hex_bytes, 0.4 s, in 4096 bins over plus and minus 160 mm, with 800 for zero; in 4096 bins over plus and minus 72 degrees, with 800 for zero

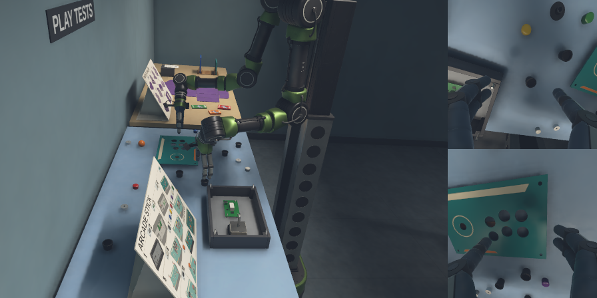R -168 733 1619, 2 98 -17, -8 17 98, 102, tips 0 -60 145, 12 59 147, -12 59 147. L -28 701 1186, -3 99 13, -36 -13 92, 101, tips 0 60 146, 12 -59 147, -12 -59 146. Base. Camera 820, 4 46 89, 100 -8 0

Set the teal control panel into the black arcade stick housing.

8008008008008008003198008008008008008008008008008C0B508A37DB7E395F317800800800800800800800800800800800800
